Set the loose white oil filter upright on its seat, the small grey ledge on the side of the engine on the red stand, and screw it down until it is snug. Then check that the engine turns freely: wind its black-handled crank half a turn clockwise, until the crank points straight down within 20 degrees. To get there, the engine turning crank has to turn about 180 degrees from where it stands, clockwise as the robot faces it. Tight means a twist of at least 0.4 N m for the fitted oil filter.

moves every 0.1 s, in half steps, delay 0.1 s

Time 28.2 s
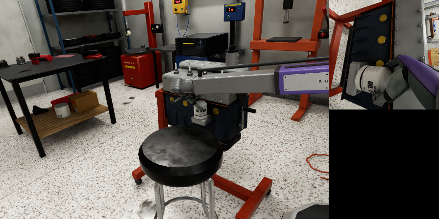C524 R536628541564577500499500600074t515503623i525591622m506592623r492529565l483531557e529584500

R502498492500456500500t500495500i499505499m500505500r500500503l500500502
R505498489500430500500t500492499i499507498m500508500l500500508
R506498487500412500500m500507500r499502509l500500506
R508498488501406503500t500498499i500502499m500503499r499502508l500501508
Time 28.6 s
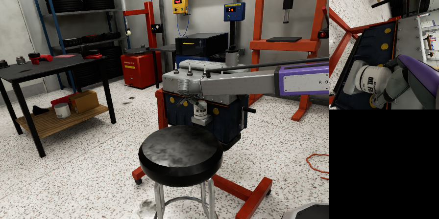C524 R537628541561576521467501594086t515497622i524597621m506598623r492529568l483531561e537583494

R508500488501406503500t500501500r499502506l499501505
R511500490499406502500i500499500m500498500l500500502
R511500490499406502500r500501502l500501502
R512498493499408502500r500500502l500501504
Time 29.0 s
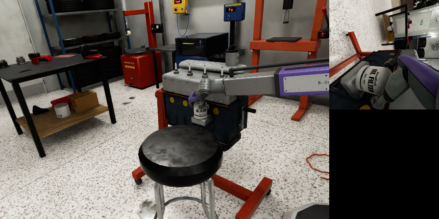C524 R537629540536577553417501555087t515497622i524597621m506599623r491531576l482532566e561583486

R512498494499418502500
R512496499501428503500l500500502
R508496502500446504500l500500501
R505496503500462504500
